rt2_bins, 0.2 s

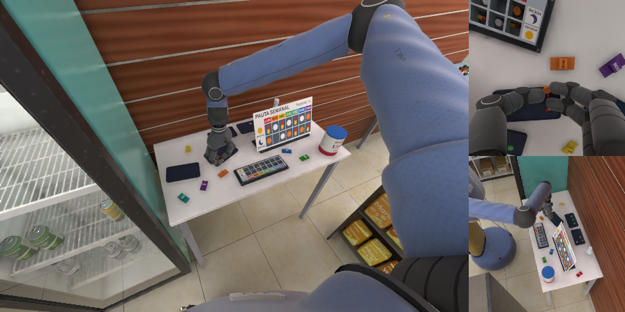R 706 -82 35, 0 1 -100, -44 90 0, 4, tips 0 -15 159, 15 13 160, -15 10 160. Base. Camera 135 -21 686, 66 -14 -74, -21 -98 0

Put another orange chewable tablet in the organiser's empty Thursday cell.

0 120 92 128 128 128 117 253 128 128 128 128 128 128 128 128 128 128 128 128
